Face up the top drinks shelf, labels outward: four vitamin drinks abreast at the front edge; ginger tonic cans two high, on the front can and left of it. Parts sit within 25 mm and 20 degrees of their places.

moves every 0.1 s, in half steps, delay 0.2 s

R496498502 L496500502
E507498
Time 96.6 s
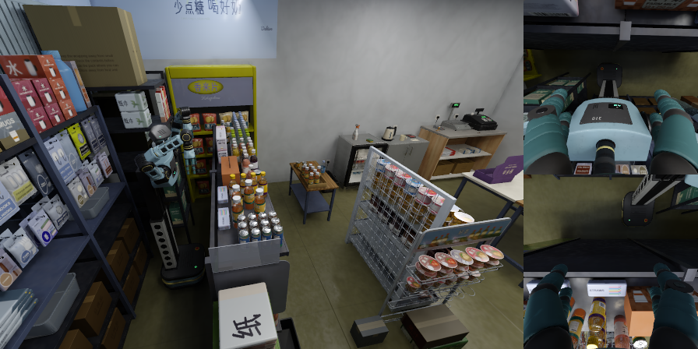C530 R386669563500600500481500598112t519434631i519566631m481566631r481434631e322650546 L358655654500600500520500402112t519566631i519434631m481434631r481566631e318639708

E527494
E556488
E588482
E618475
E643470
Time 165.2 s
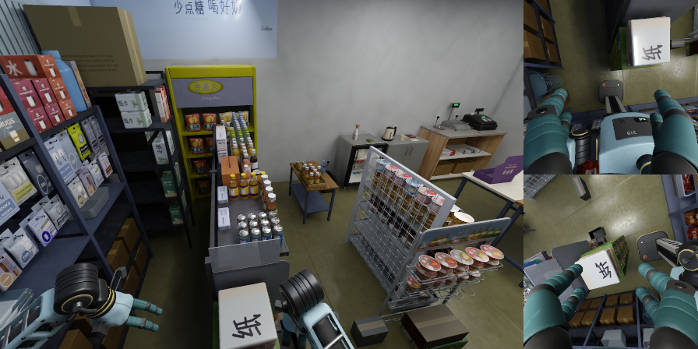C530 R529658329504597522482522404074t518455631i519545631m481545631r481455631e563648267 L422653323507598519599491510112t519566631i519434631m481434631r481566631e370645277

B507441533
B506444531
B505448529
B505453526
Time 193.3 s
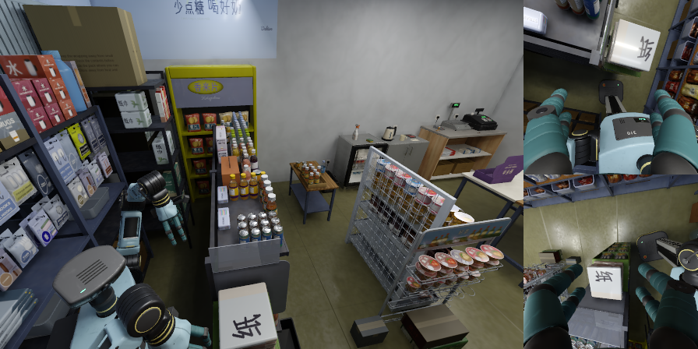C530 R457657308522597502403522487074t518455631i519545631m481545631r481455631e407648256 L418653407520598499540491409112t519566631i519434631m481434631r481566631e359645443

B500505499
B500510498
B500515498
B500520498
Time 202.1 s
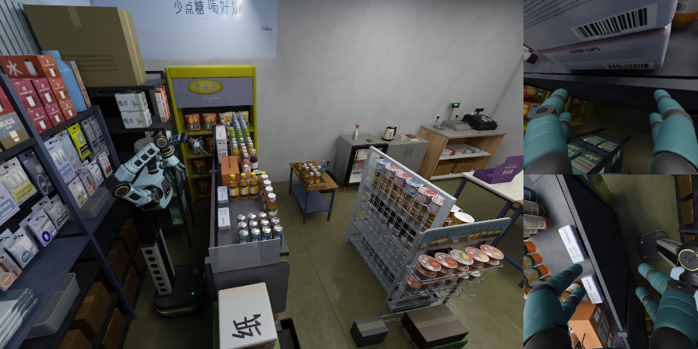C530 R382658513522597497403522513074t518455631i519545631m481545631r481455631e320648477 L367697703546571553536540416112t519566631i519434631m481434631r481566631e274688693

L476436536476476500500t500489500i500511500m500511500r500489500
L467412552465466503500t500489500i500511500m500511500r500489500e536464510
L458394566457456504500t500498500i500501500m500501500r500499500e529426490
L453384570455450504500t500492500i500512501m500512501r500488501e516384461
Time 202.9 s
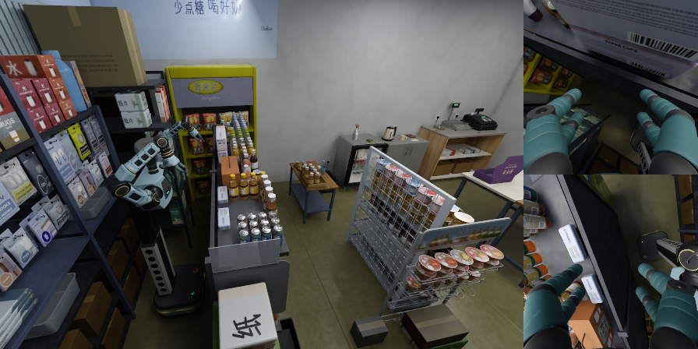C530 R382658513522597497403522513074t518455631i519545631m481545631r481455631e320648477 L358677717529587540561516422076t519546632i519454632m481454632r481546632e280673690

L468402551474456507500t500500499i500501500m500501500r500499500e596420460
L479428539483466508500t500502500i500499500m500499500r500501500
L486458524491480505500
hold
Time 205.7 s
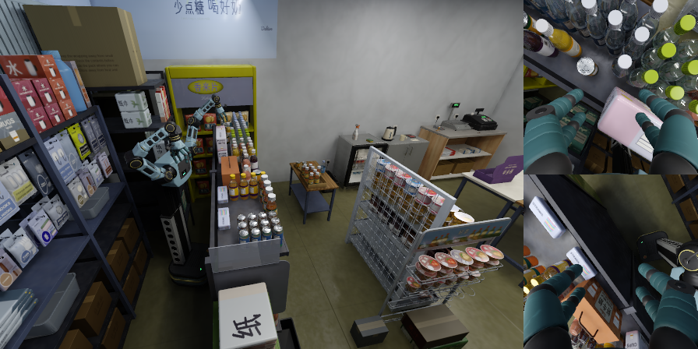C530 R373657569520597490411522540074t518455631i519545631m481545631r481455631e303648552 L404653786518596521566505425073t519545631i519455631m481455631r481545631e341650751

hold
hold
hold
hold
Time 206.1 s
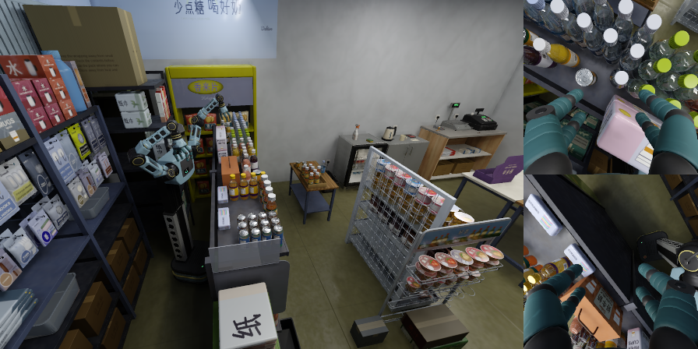C530 R373657574520597490412522543074t518455631i519545631m481545631r481455631e302649559 L411653790518596521564505423073t519545631i519455631m481455631r481545631e347650758

hold
hold
E501500
E511500
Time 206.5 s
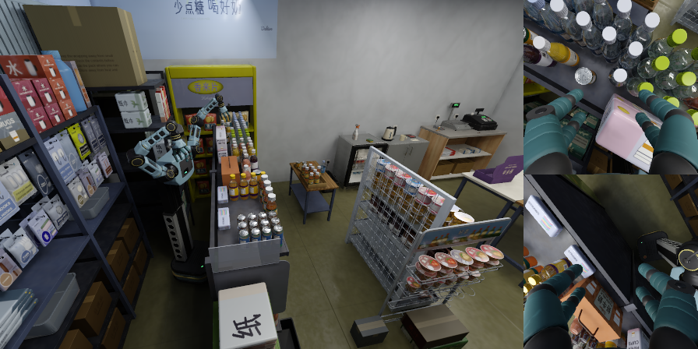C530 R372658573520597490412522543074t518455631i519545631m481545631r481455631e302648559 L410652789518596521564505423073t519545631i519455631m481455631r481545631e347651757

E532500
E560500
E591500
E620500
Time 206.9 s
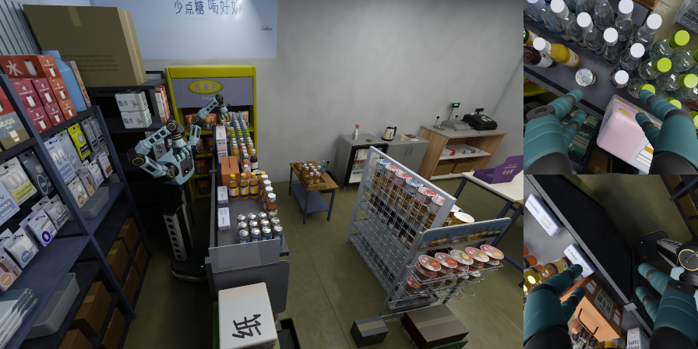C530 R373657574520597490412522543074t518455631i519545631m481545631r481455631e302648559 L410653790518596521564505423073t519545631i519455631m481455631r481545631e347651758

E644500
E661500
E672500
E675500
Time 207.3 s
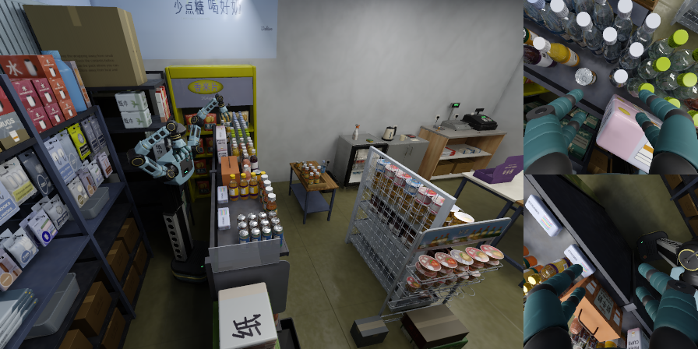C530 R373658573520597490412522543074t518455631i519545631m481545631r481455631e302648559 L410653789518596521564505423073t519545631i519455631m481455631r481545631e347651758

E671500
E660500
E642500
E617500
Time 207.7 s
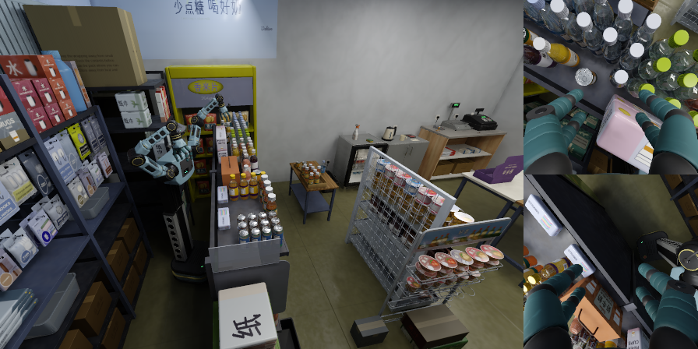C530 R373658574520597490412522543074t518455631i519545631m481545631r481455631e302648559 L410653790518596521564505423073t519545631i519455631m481455631r481545631e347651758

E587500
E554500
hold
hold
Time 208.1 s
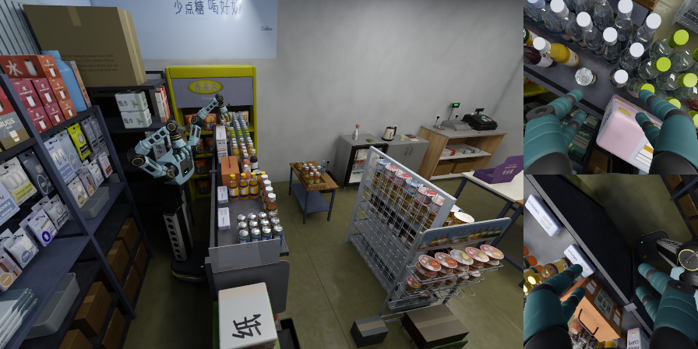C530 R373658573520597490412522543074t518455631i519545631m481545631r481455631e302648559 L410653790518596521564505423073t519545631i519455631m481455631r481545631e347651758

hold
hold
hold
hold
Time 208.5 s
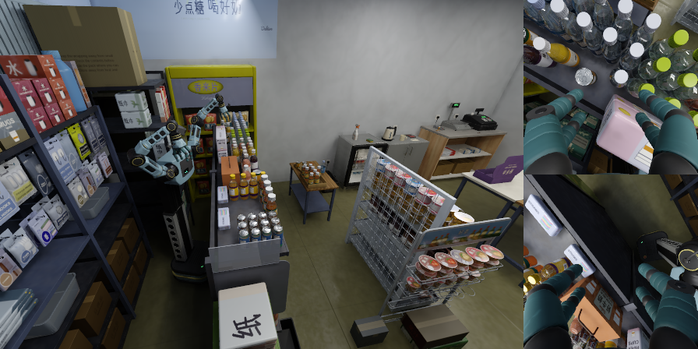C530 R373658573520597490412522543074t518455631i519545631m481545631r481455631e302648559 L410653790518596521564505423073t519545631i519455631m481455631r481545631e347651758

L495514509497494500500
L491534524494484500500
L486566547492470500500
L481594567490460502500
L479614579489460503500e469546545
L476624584489466506500e472544539
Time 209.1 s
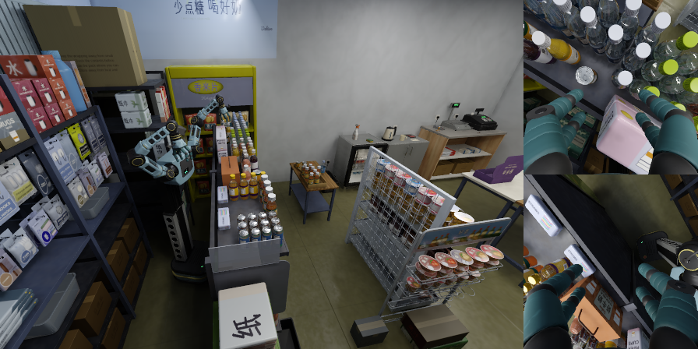C530 R373658573520597490412522543074t518455631i519545631m481545631r481455631e302648559 L409657793517597520569503428073t519545631i519455631m481455631r481545631e345653760

L474628585492478509500e476534529
L474628582493486513500e486536527
L476624576492494517500
L482614570491496519500
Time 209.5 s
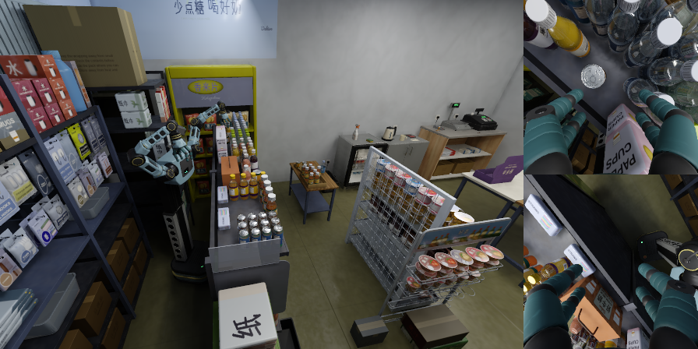C530 R373657574520597490412522543074t518455631i519545631m481545631r481455631e302648559 L406676806510598516582501442073t519545631i519455631m481455631r481545631e341660767

L488592557491500519500
L493568543492500517500
L497538524
L498516509499500507500
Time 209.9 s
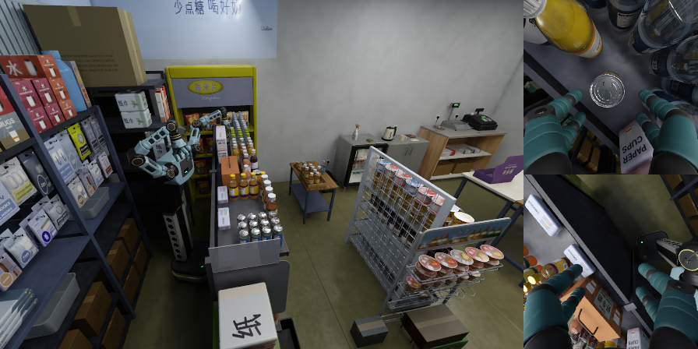C530 R372657574520597490412522543074t518455631i519545631m481545631r481455631e302648559 L403695818501599511583506445073t519545631i519455631m481455631r481545631e343666771

L496502499
hold
hold
L496498499500500500500
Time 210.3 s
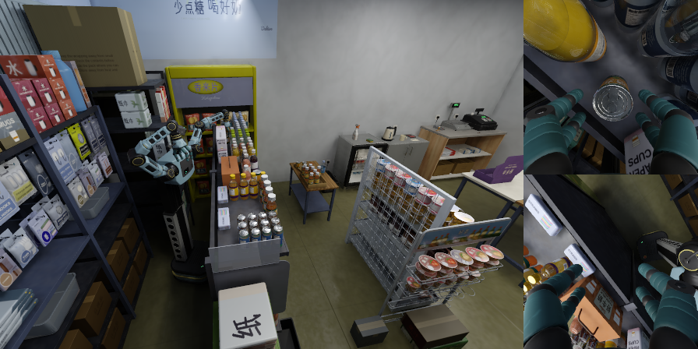C530 R373658574520597490412522543074t518455631i519545631m481545631r481455631e302648559 L403701821495599509583509444073t519545631i519455631m481455631r481545631e346668772

L499504499t500496500i500504500m500504500r500496500
L498512496
L497524492t500496500i500504500m500504500r500496500
L495540487t500496500i500504500m500504500r500496500
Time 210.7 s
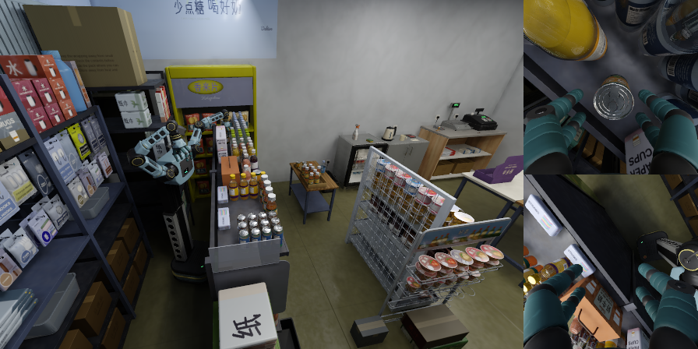C530 R373657574520597490412522543074t518455631i519545631m481545631r481455631e302648559 L402700821495599509583509444072t519544631i519456631m481456631r481544631e346668772

L495548487t500495500i500505500m500505500r500495500
L495546490t500495500
L497534494t500495500i500505500m500505500r500495500
Lt500495500i500505500m500505500r500495500
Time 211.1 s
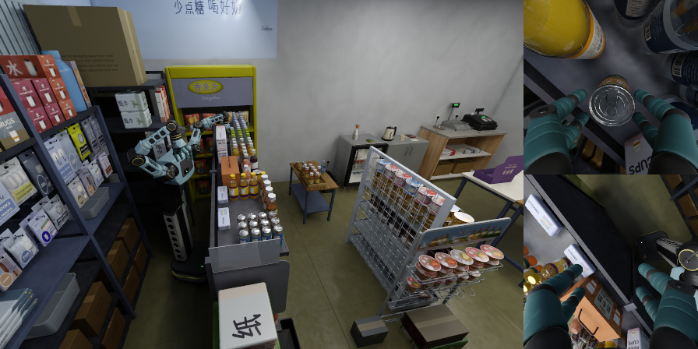C530 R373658574520597490412522543074t518455631i519545631m481545631r481455631e302648559 L402706820495599509583509445061t519538631i519461631m481461631r481539631e343670773

Lt500495500i500505500m500505500r500495500
L497502497t500499500i500502500m500502500r500498500
Lt500490498i500517497m500517497r500483497
Lt500479494i500533490m500533490r500468490
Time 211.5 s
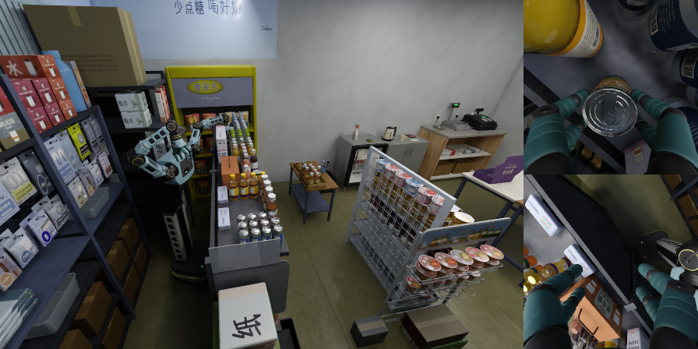C530 R373658574520597490412522543074t518455631i519545631m481545631r481455631e302648559 L402710820495599509583509445053t519533631i519464631m481465631r481535631e342671774

Lt500473491i500542483m500542483r500459484
hold
hold
hold
L498494496
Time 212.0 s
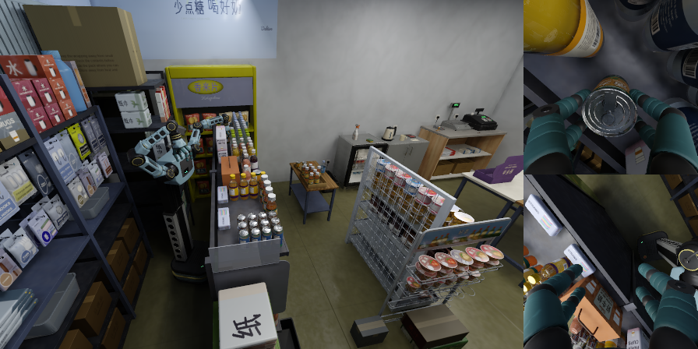C530 R373657574520597490412522543074t518455631i519545631m481545631r481455631e302648559 L402711820495599509583509444048t520531630i519467631m481467631r481532631e342671774

L498488496
L498482496
L498478496
L498480496
L497484497
L497488497
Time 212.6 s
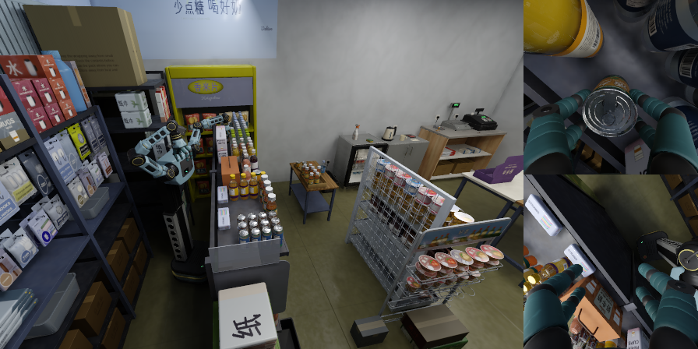C530 R373657574520597490412522543074t518455631i519545631m481545631r481455631e302648559 L402709819495599509583509444048t520531630i519467631m481467631r481532631e342670774

hold
hold
hold
hold
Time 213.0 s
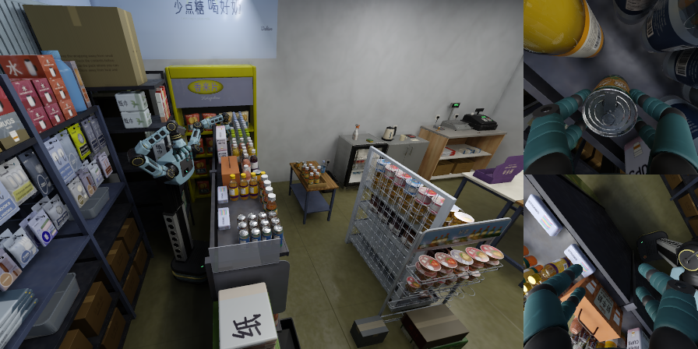C530 R373657574520597490412522543074t518455631i519545631m481545631r481455631e302648559 L402707820495599509583509444048t520531630i519467631m481467631r481532631e343670773

L496496496
L488492492501502499500
L475486483499508499500
L453476468497514497500
L426468448494518497500
L404462433496518499500
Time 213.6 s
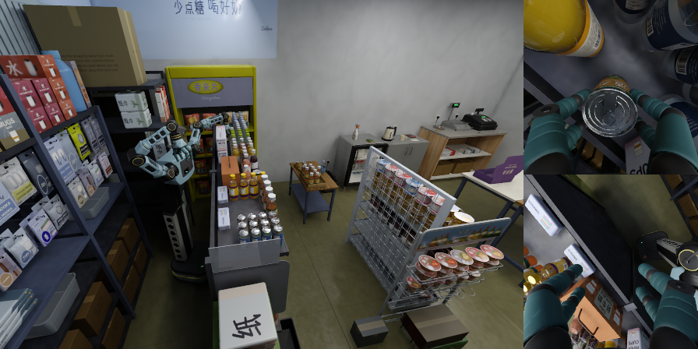C530 R373658574520597490412522543074t518455631i519545631m481545631r481455631e302648559 L401707819496599509582509444048t520531630i519467631m481467631r481532631e341670773

L387464422496516499500
L382470418497512500500
L383474414497510500500
L396478406497508497500e391524456
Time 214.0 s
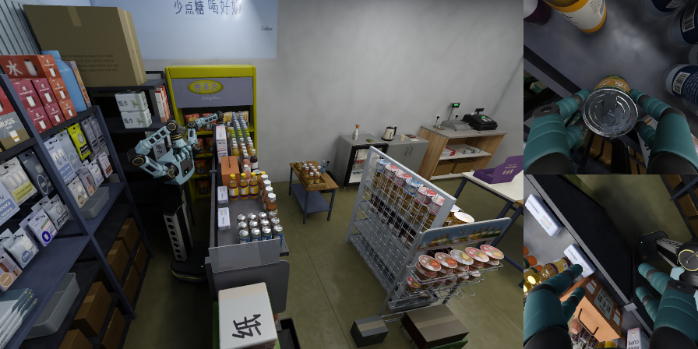C530 R373657574520597490412522543074t518455631i519545631m481545631r481455631e302648559 L389702810498600508576507436048t520531630i519467631m481467631r481532631e325668770

L415482394497506494500e404542466
L437486379497502492500e418562479
L455488369495500490500e437572491
L470490361495498487500e457568499
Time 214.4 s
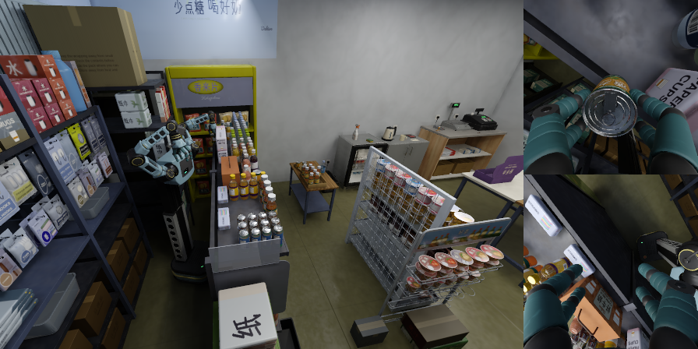C530 R372657574520597490412522543074t518455631i519545631m481545631r481455631e302648559 L372699796500600507573505432048t520531630i519467631m481467631r481532631e307671763

L479488361497498489500e472556501
L492484364497498492500e486528501
L505476371i501541484m501540484r501461485e507500507
L518470378i501541484m501540484r501461485e527478514
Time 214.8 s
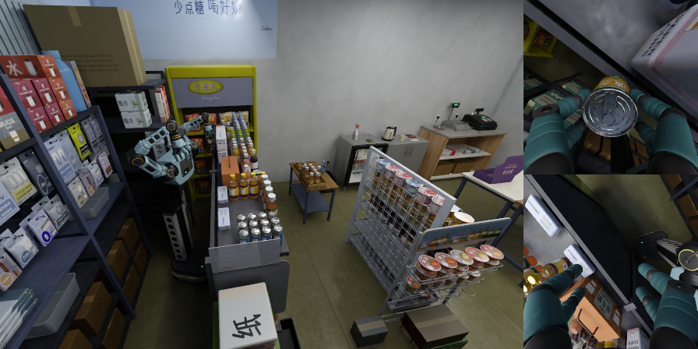C530 R372657574520597490412522543074t518455631i519545631m481545631r481455631e302648559 L366697775507600506573499432048t520531630i519467631m481467631r481532631e298681761

L526466383496498502500i501541484m501540484r501461485e545464522
L531466387497498503500i501541484m501540484r501461485e553452519
L531466387497498503500i501541483m501540483r501461484e565448521
L531464387497498503500i501541483m501540483r501461484e564438510
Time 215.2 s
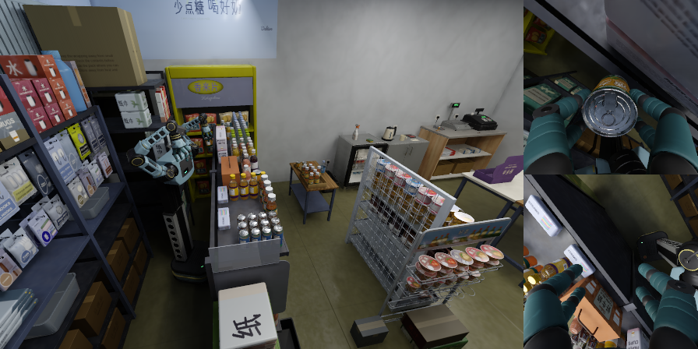C530 R372657573520597490412522543074t518455631i519545631m481545631r481455631e302648559 L368693755509599506574498433048t520531630i519467631m481467631r481532631e300680763

L532464385497498503500i502541484m502540484r502461485e570432504
L532464385497498503500i502541484m502540484r502461484e571428494
L531464384497498503500i502541484m502540484r502461484e577428490
L531464384i502541484m502540484r502461485e578428480
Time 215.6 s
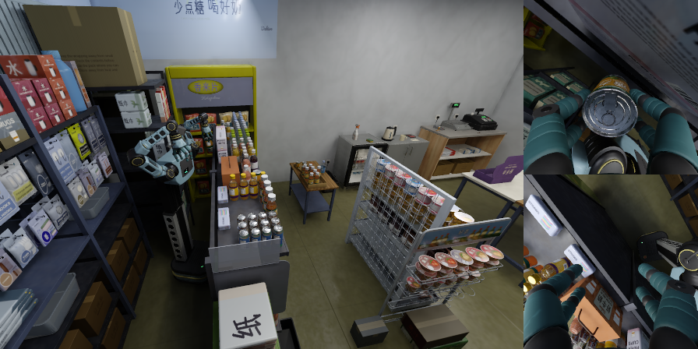C530 R373657574520597490412522543074t518455631i519545631m481545631r481455631e302648559 L373688738507600507575499434048t520531630i519467631m481467631r481532631e310670765

L531464384496498502500i502541484m502540484r502461485e585432475
L532464385496498502500i502541484m502540484r502461485e591434470
L531464387497498503500i502541484m502540484r502461485e595438465
L531464387497498503500i502541484m502540484r502461485e597442457
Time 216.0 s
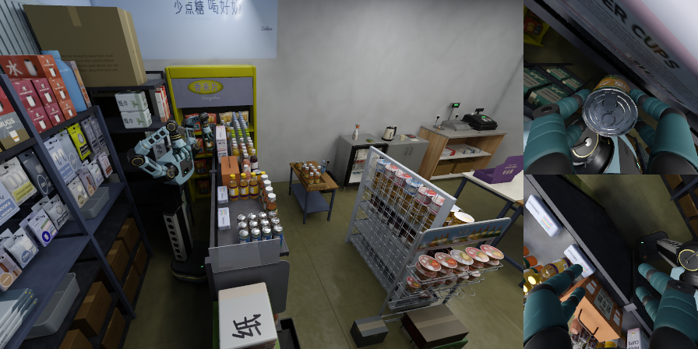C530 R372658573520597490412522543074t518455631i519545631m481545631r481455631e302648559 L378682720505600507576501435048t520531630i519467631m481467631r481532631e322658762

L531464387497498503500i502541484m502540484r502461485e598448449
L529466386497498503500i502541484m502540484r502461485e595454444
L528466387i502541484m502540484r502461485e591458437
L524470400496498502500i502541484m502540484r502461485e584470441
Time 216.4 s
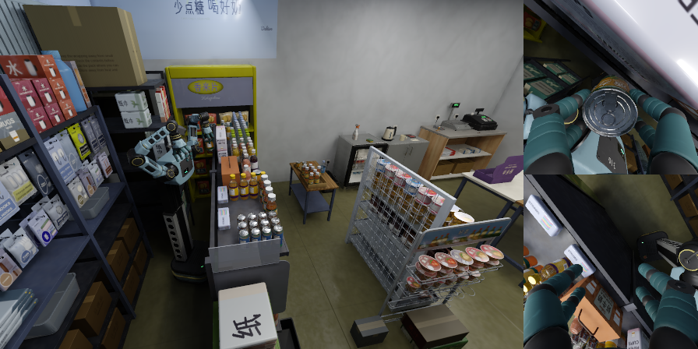C530 R373658573520597490412522543074t518455631i519545631m481545631r481455631e302648559 L383677702504600507577502436048t520531630i519467631m481467631r481532631e337648755

L519474420496498502500i502541484m502540484r502461485e582484456
L513482447i502541484m502540484r502461485e568498473
L506488473i502541484m502540484r502461485
Li502541484m502540484r502461485
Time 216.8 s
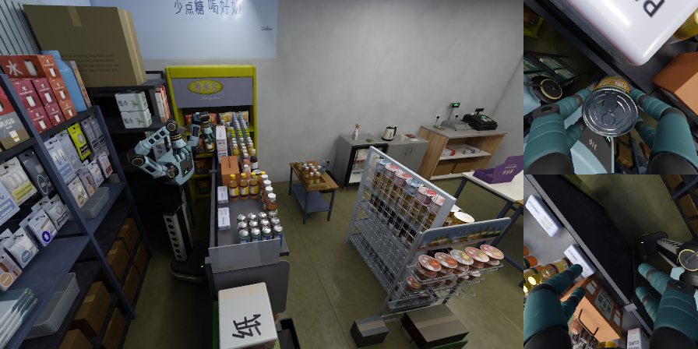C530 R373658573520597490412522543074t518455631i519545631m481545631r481455631e302648559 L387672686503600507577503437048t520531630i519467631m481467631r481532631e350642745

Li502541484m502540484r502461485
Li502541484m502540484r502461485
Lt498475492i502541483m502540483r502461484
Li502541483m502540483r502461484
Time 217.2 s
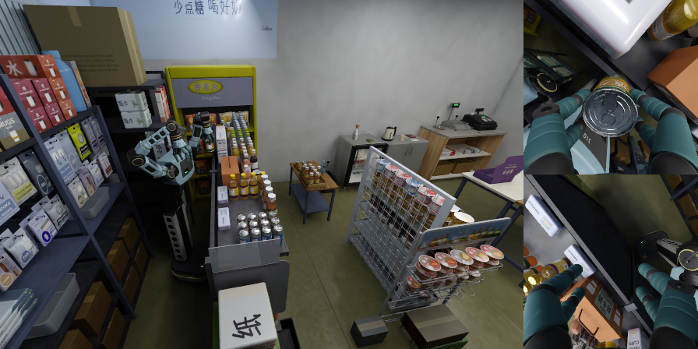C530 R373658573520597490412522543074t518455631i519545631m481545631r481455631e302648559 L389671682502600506578502437048t520531630i519467631m481467631r481532631e356643743

Li502541484m502540484r502461485
Li502540483m502540484r502461484 B500497499
Li502540483m502540484r502461484 B502490494
Li502540484m502540484r502461485 B504480488
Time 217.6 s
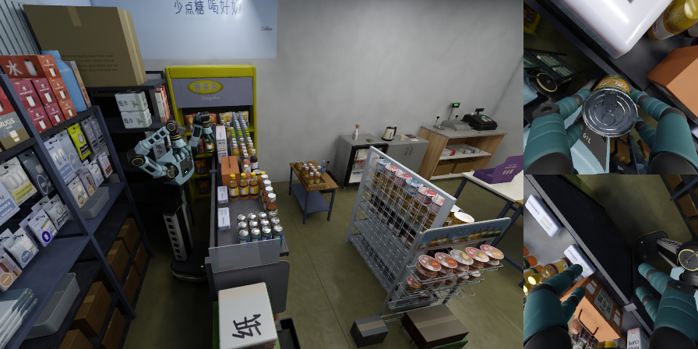C530 R373658573520597490412522543074t518455631i519545631m481545631r481455631e302648559 L388671682502600506578502437048t519531630i519467631m481467631r481532631e356643743

Li502540484m502540484r502461484 B506469482
Li502540484m502540484r502461484 B507459477
Li502540484m502540484r503461484 B509451472
Li503540484m503540484r503461485 B510445468
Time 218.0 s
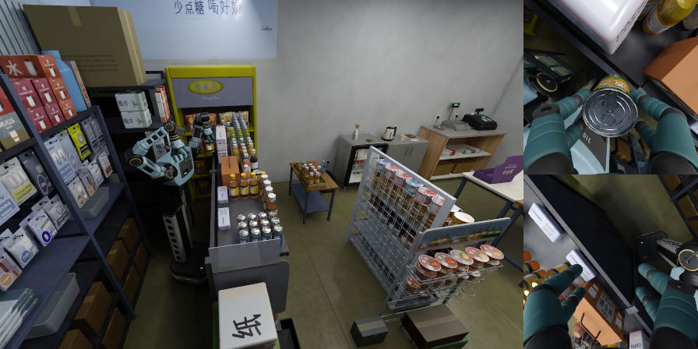C530 R370657567520597489414523545074t518455631i519545631m481545631r481455631e300648552 L389671675502600505576501435048t519531630i519467631m481467631r481532631e358642735

Li503540484m503540484r503461484 B510441466
Li503540484m503540484r503461484 B510440465
Li503540484m503540484r503461484 B510441466
Li503540484m503540484r503461484 B510444467
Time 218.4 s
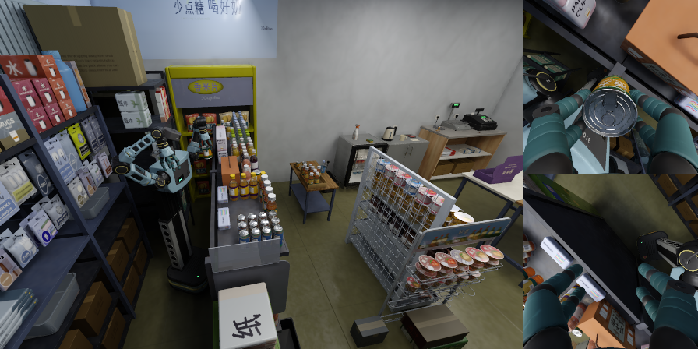C530 R362658537519598488418522553074t518455631i519545631m481545631r481455631e291648532 L391671643503600506570502428048t519531630i519467631m481467631r481532631e365642709

Li503540484m503540484r503461484 B509449470
Lt499475493i503540484m503540484r503461484 B508456474
Li503540484m503540484r503461484 B506464480
Li503540484m503540484r503461484 B505474485
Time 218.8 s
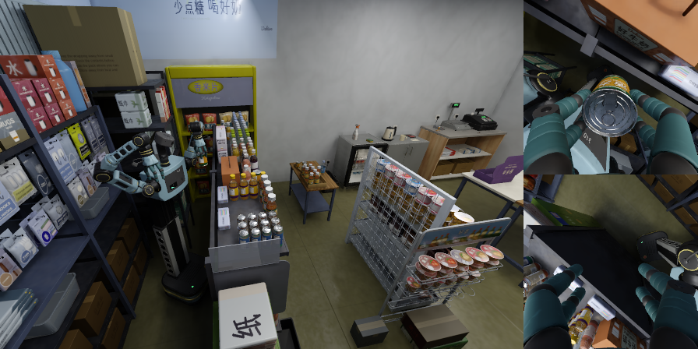C530 R350658510518597486423522560074t518455631i519545631m481545631r481455631e279648512 L388671613503600505563502422048t519531630i519467631m481467631r481532631e369643681

Li503540484m503540484r503461485 B503485491
Li503540484m503540484r503461485 B503494495
Li503540484m503540484r503461485 B509494494
Li503540484m503540484r503461485 B519487487
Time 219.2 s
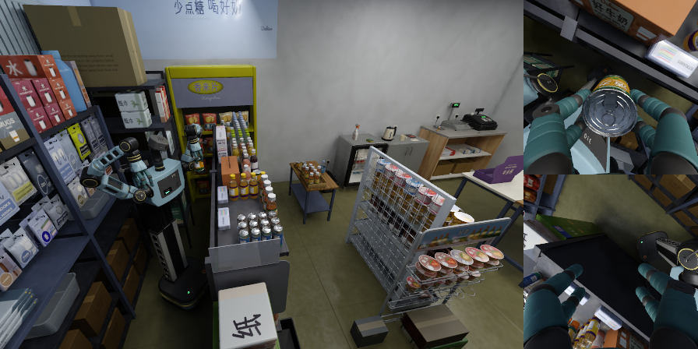C530 R343658496517598486426522564074t518455631i519545631m481545631r481455631e272648502 L386671597504600506559502419048t519531630i519467631m481467631r481533631e371643667

Li503540484m503540484r503461485 B530478478
Li503540484m503540484r503461485 B539470470
Li503540484m503540484r503461485 B547464465
Li503540484m503540484r503461485 B552460461
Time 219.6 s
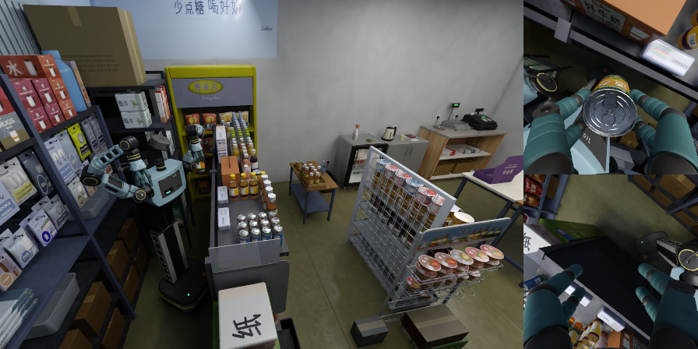C530 R344656494517597484428523566074t518455631i519545631m481545631r481455631e273648496 L390671593504600504556501417048t519531630i519467631m481467631r481532631e377643657

Li503540484m503540484r503461484 B553459460
Li503540484m503540484r503461484 B552460460
Li503540484m503540484r503461485 B549463463
Li503540484m503540484r503461485 B544467466
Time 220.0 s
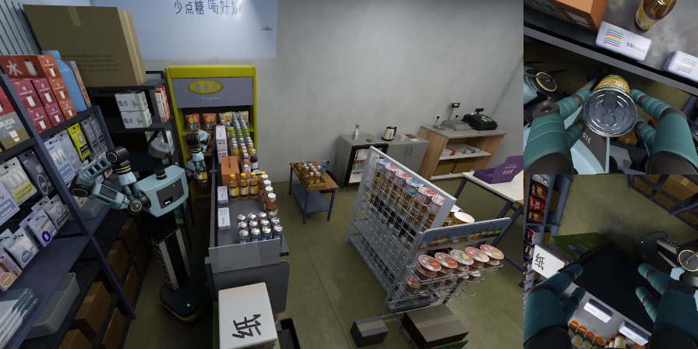C530 R346658461514598484436522573074t518455631i519545631m481545631r481455631e275648478 L402671556504600505547502412048t519531630i519467631m481467631r481532631e395643627

Li503540484m503540484r503461484 B537472472
Li503540484m503540484r503461484 B528479479
Li503540484m503540484r503461484 B517487487
Li503540484m503540484r503461484
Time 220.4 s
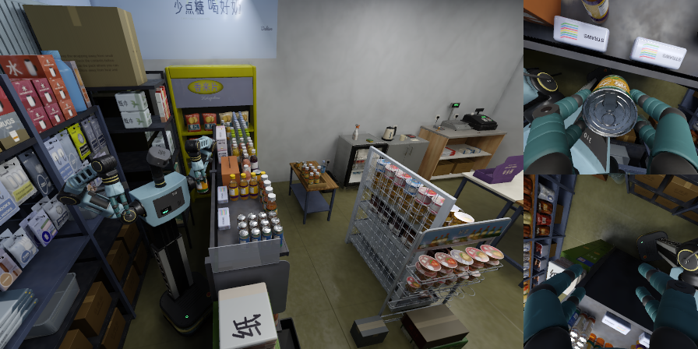C530 R343658437513598482444522580074t518455631i519545631m481545631r481455631e274649459 L409671525505600504538502407048t519531630i519467631m481467631r481532631e411643594

Li503540484m503540484r503461484
Li503540484m503540484r503461484
Li503540484m503540484r503461484
Li503540484m503540484r503461484
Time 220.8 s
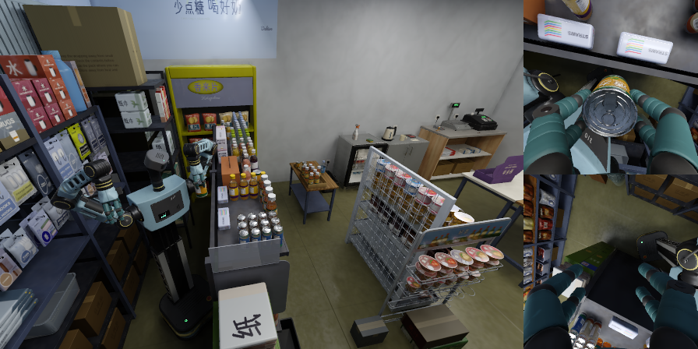C530 R342658433512598482445522581074t518455631i519545631m481545631r481455631e274648458 L410671520505600504536502407048t519531630i519467631m481467631r481532631e412643592

Li503540484m503540484r503461484
Li503540484m503540484r503461484
Li503540484m503540484r503461484
Li503540484m503540484r503461484
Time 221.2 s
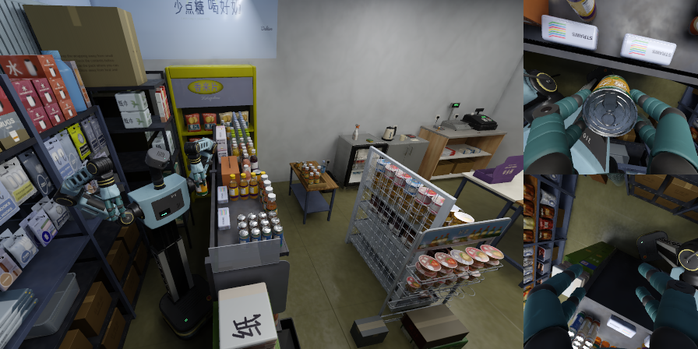C530 R342658435512597482445522581074t518455631i519545631m481545631r481455631e274648458 L410671522505600504536502407048t519531630i519467631m481467631r481532631e412643591

Li503540484m503540484r503461484
Li503540484m503540484r503461484
Li503540484m503540484r503461484
Li503540484m503540484r503461484
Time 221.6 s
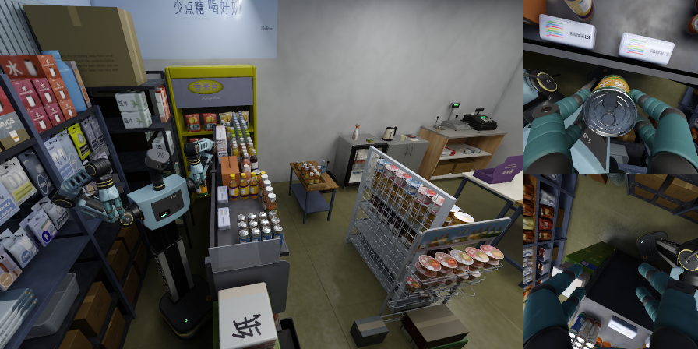C530 R342658435512597481445522581074t518455631i519545631m481545631r481455631e274648458 L409671522505600504536502407048t519531630i519467631m481467631r481532631e412643591

L504496501i503540484m503540484r503461484
L515492514499502498500i503540484m503540484r503461484
L535486533i503540484m503540484r503461484
L563476558495504495500i503540484m503540484r503461484
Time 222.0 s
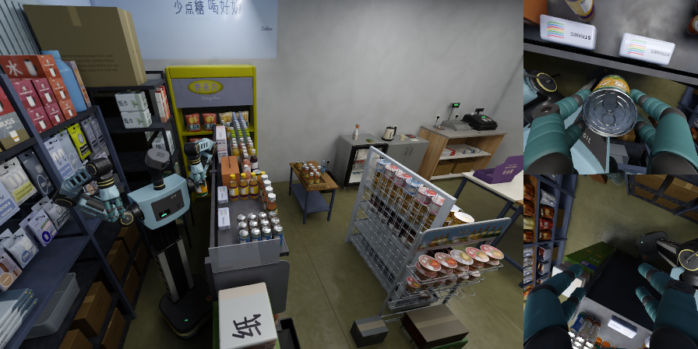C530 R342658434512598482445522581074t518455631i519545631m481545631r481455631e274648458 L410671522505600504536502407048t519531630i519467631m481467631r481532631e412643591

L587470576494506492500i503540484m503540484r503461484
L605464586494508490500i503540484m503540484r503461484e516534557
L615462590494508488500i503540484m503540484r503461484e491524555
L615462590494508488500i503540484m503540484r503461484e470512550
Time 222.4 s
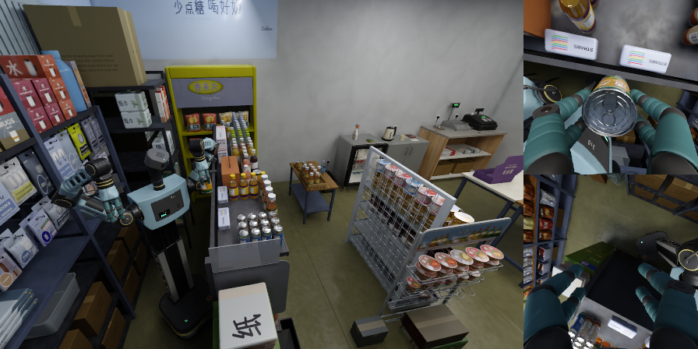C530 R342658434513597482445522581074t518455631i519545631m481545631r481455631e274648458 L418668528507600502534499406048t519531630i519467631m481467631r481532631e414646596

L612462592495508487500i503540484m503540484r503461484e461506544
L610464593496508489500i503540484m503540484r503461484e465504535
L609470597498506489500i503540484m503540484r503461484e474504525
L608480601502504492500i503540484m503540484r503461484e483506519
